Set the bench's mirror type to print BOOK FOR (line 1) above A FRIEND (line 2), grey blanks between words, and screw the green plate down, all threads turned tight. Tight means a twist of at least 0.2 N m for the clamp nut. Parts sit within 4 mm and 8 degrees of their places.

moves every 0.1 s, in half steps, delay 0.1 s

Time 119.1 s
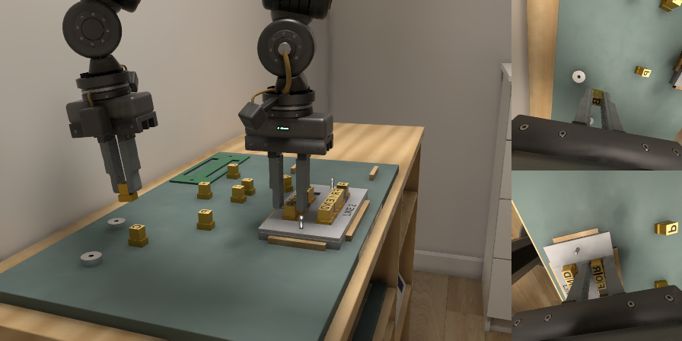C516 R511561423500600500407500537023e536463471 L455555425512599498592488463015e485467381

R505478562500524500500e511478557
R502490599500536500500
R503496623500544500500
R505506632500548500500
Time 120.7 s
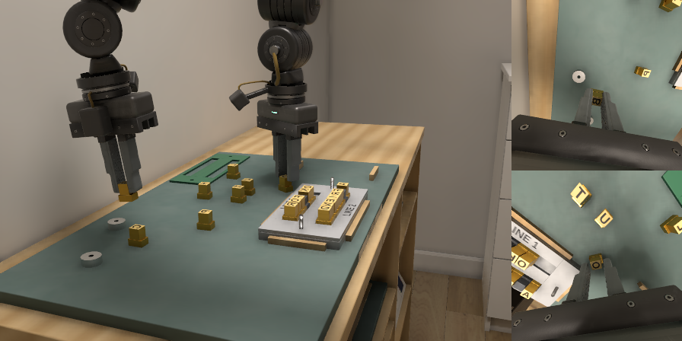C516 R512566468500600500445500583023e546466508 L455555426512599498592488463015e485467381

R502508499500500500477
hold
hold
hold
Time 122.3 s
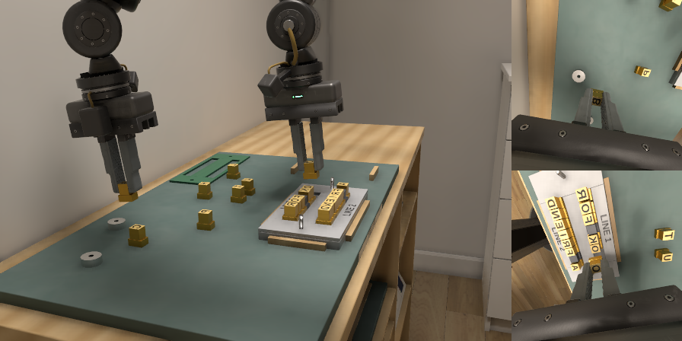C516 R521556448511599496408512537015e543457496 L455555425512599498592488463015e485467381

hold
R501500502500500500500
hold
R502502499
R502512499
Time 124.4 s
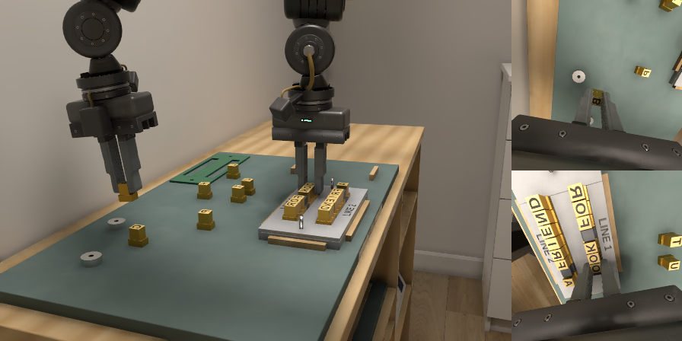C516 R520564447500600500407500537016e541462495 L455555425512599498592488463015e485467381

R503496500
R502474499
R498454501500502500540
R491462514500520500540
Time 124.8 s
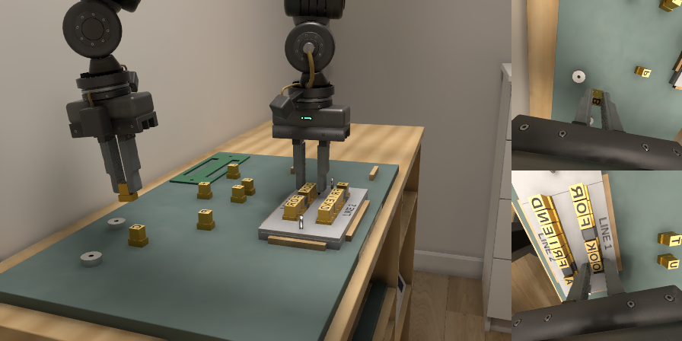C516 R521562447500600499407501537023e541461495 L455555425512599498592488463015e485467381

R482482529500542500540
R470492546500566500540e511502527
R461496558500584500540e513506533 L505500504
R459496562500590500537e513510533 L528494511
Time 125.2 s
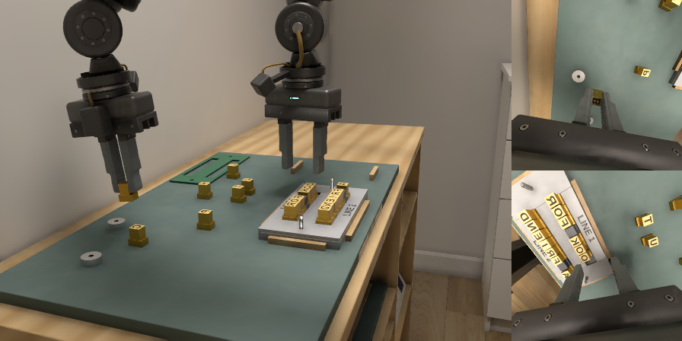C516 R517557453500600500422500563053e544458499 L455555425512599498592488463015e485467381

R459496562500590500500 L557488522
R458496560500590500500 L590486535e500476490
R459498559500590500500 L614488544e504478502
R460500563503590500500 L622492548e508482514
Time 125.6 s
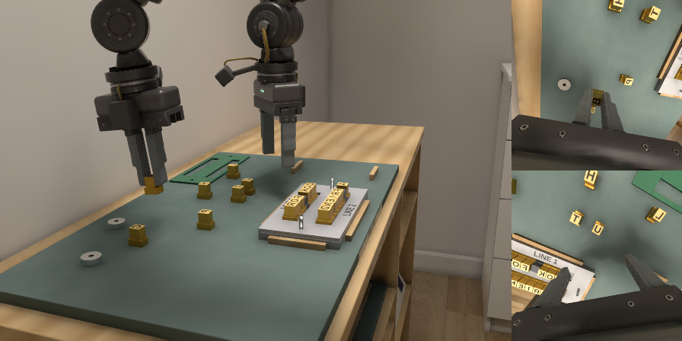C516 R507556466500600499480501598090e546461506 L466553430512599498592488463015e484464379

R459500564503590500500 L623496549e515482529
R458502560500590500500 L623500549e519492541
R459504559500590500500e498514501 L622502548e520504545
R458504560501590502500e495508494 L621506546e524514555
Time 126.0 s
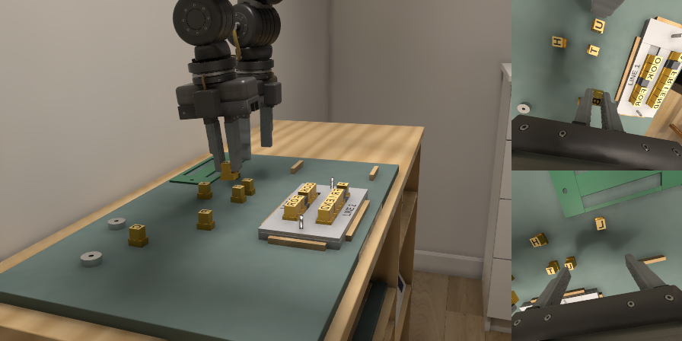C516 R498556480500600499547500588090e547465509 L493552440512599498592488463015e487461384

R458504560501590502500e492514489 L618510546e529512558
R459506562500590500500 L599512538e528516554
R459508562500590500500e485522477 L572512528e524514542
R456510561503590500500e479524463 L539510515e514512525
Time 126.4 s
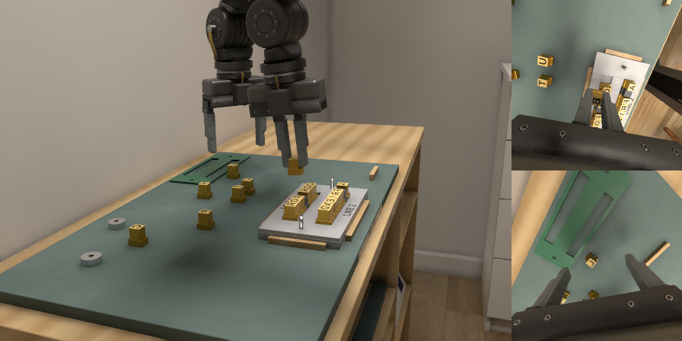C516 R488557495500600499595500530090e545470506 L519555450512599498592488463015e494464398

R458510557503586500500 L512508503
R465510547503572500500 L499504498
R474510535502554499500e475534441
R485504519501530502500e489518466 L500500500
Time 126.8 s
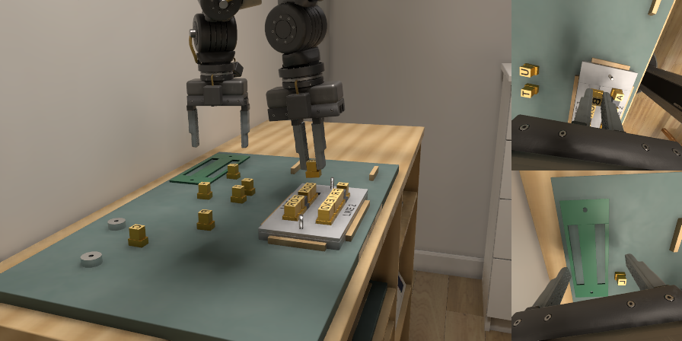C516 R481559506500600500597500476090e540476497 L522556452512599498592488463015e494466399

hold
hold
hold
R499510498 L500512497
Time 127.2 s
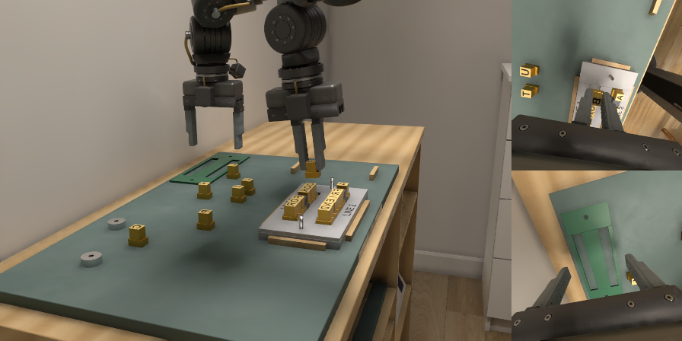C516 R479560508500600500593500463090e539478493 L522556452512599498592488463015e494466399

R499520498 L502524496
R500524500 L500526497
R501522502 L499522498
R500520500 L500514497
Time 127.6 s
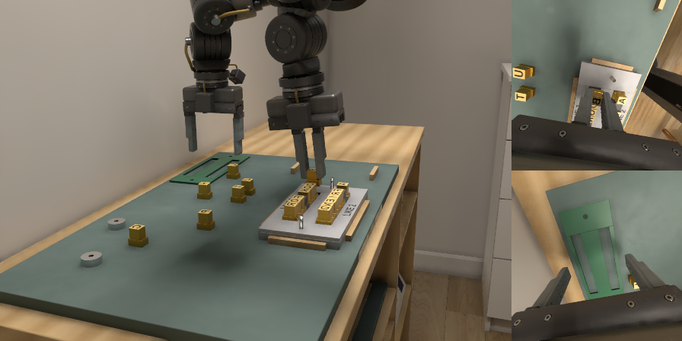C516 R479564508500600500593500463090e539482492 L522561451512599498592488463015e494470399

R500516500 L499508496
R500514500 L499504496
R500514500 L500504497
R499512498 L498504501
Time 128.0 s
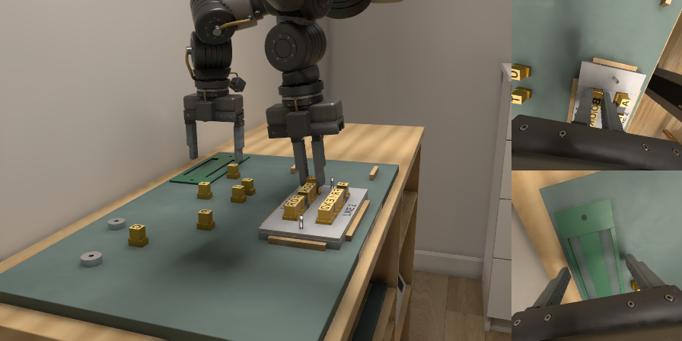C516 R479567508500600500593500463090e538484491 L522563450512599498592488463015e494471399

R498510501 L496504501500500503500
R500508500 L499502498500500507500
R502506499 L502504499504500512500
R500506500 L502504499505500514500
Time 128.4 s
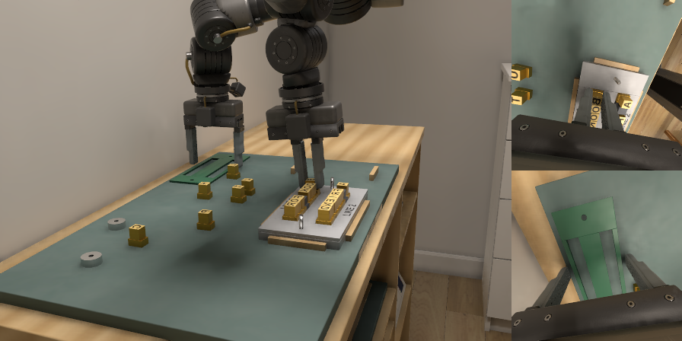C516 R479570508500600500593500463090e538486490 L522564451510599498592490463015e494471400

L503502500507500512500
R500502500 L503500500504500509500
R500502500500500500460 L502500499501500504510
R500502500500500500460 L500500500500500500508
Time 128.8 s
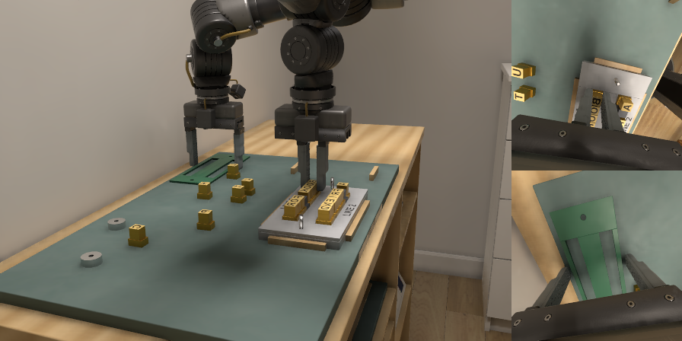C516 R479571508500600500593500463090e538487490 L522564450500600502593500463015e495470401

R500502500500500500460
R497502500500500500460
R497496500500500500490 L500496500
R500468500500500500490 L500474500
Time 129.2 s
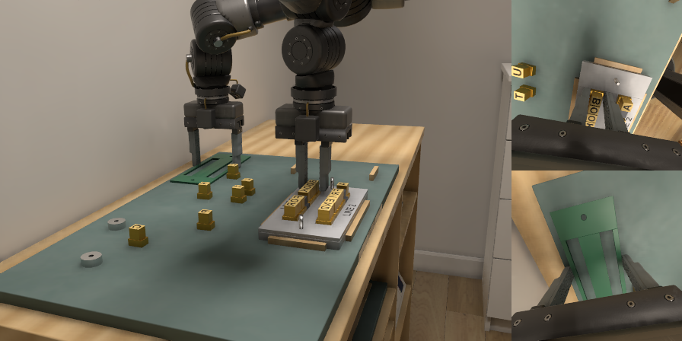C516 R479571508500600500593500464080e538487489 L522564450501600502593500463023e495470400

R500442500500500500490 L496454498500498500509
R501452502 L476460491498492501500
R503482498 L449480483498486501500e485478471
L417492478499478498500
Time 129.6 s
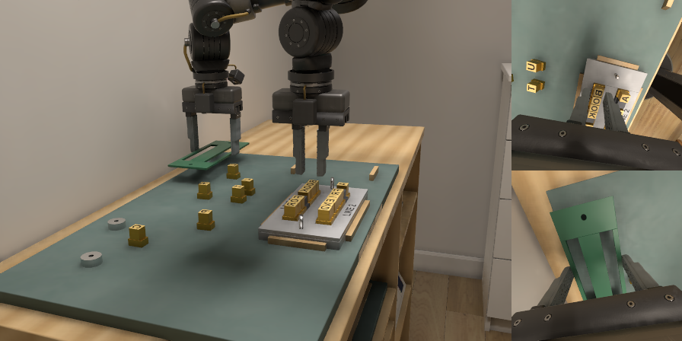C516 R479563508500600500593500464080e538481491 L520557450500600502594500465024e494465398

R500500497 L394494473499472498500
R515490476e514466547 L387496468500470500500
R534478449e530444575 L390498468498470501500
R549474425e533452580 L396498469498470501500
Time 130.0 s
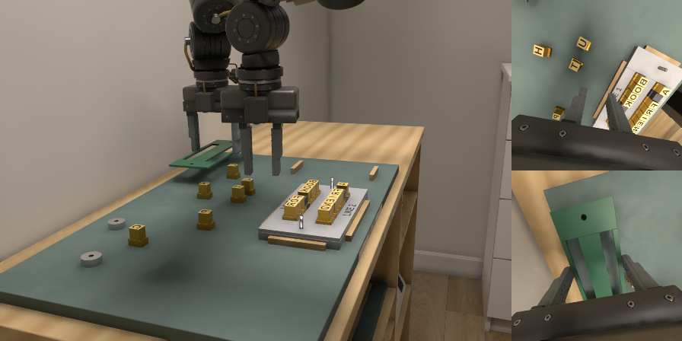C516 R480562506501600500593499463080e540478495 L499556444501600501599499484032e488464387

R564486409e531464560 L396500469498472501500
R565490400e520464533 L391506470498472501500
R568490395e511470514 L387510468500470500500
R571490393e502472496 L386510466501468502500
